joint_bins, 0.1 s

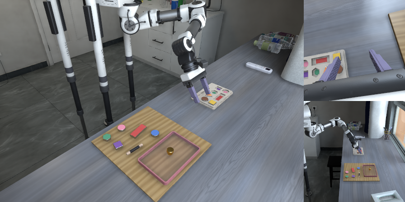R joints -25 101 96 116 116 72 -80, 732 -277 858, 53 -17 -83, -32 -95 -1, 75. Torso joints 554. Base. Camera 838 -1024 1362, -34 73 -59, 91 42 0

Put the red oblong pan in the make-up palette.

139 129 127 127 127 135 119 201 128 128 128 128
